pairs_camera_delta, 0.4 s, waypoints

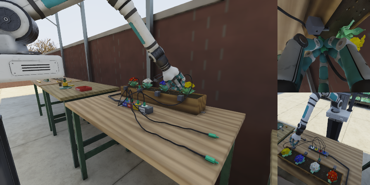R 251 -32 793, 62 71 34, 74 -67 6, 13, tips 0 -15 144, 14 -4 147, 9 12 145, -8 11 145, -12 -3 147. Base. Camera 1119, -3 -97 -22

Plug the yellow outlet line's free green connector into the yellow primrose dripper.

position x=+2 y=+8 z=+1 rotation rx=-0.8 ry=-1.0 rz=+2.3 grip=-13 thumb thumb_x=+0 thumb_y=+6 thumb_z=-3 index index_x=-29 index_y=+9 index_z=-22 middle middle_x=-16 middle_y=-14 middle_z=-13 ring ring_x=+16 ring_y=-15 ring_z=-14 little little_x=+27 little_y=+11 little_z=-21
